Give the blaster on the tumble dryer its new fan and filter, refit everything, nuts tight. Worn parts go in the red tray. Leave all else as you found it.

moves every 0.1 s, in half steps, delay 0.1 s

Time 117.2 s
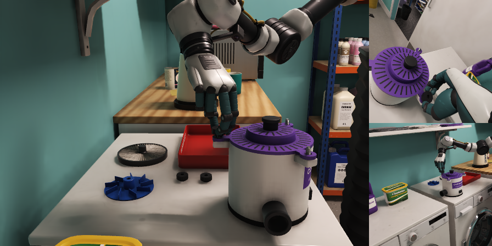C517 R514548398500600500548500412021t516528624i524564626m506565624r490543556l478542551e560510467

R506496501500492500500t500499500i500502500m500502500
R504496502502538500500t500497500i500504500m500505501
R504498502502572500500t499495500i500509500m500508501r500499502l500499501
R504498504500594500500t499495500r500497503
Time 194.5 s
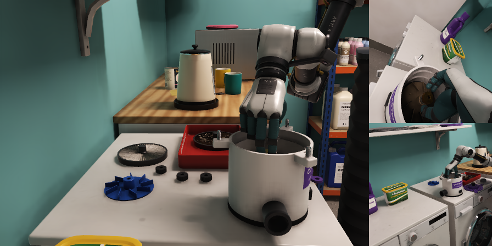C517 R538561396500600499441500419038t515520624i524573625m507573625r490540564l479539559e594545475

R502498500502622500500
R502498498504624500500t500505500i500496500m500495500
R502498498504626500500
R504496498502620500500i500496500m500495500
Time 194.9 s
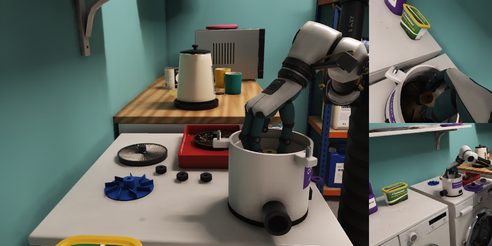C517 R538561396501600499401501486033t515523624i524571625m507571625r490540566l479539559e606542457

R504496500502604502500t500504500i500496500m500495500
R504496500502578502500i500496500m500495500
R502496500502542500500t500504500i500496500m500495500
Rt500499500i500496500m500501500
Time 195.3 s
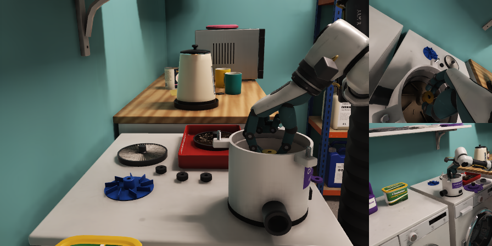C517 R538561395499600499412500547024t515527624i524566625m507566626r490540566l479539559e605537446

Ri500496500
Rt500502499i500501500m500498499
R504496500502496500500t500507499i499499499m500495499r500501499
R504496500500472500500t501508499i499498499r500500497l501500497
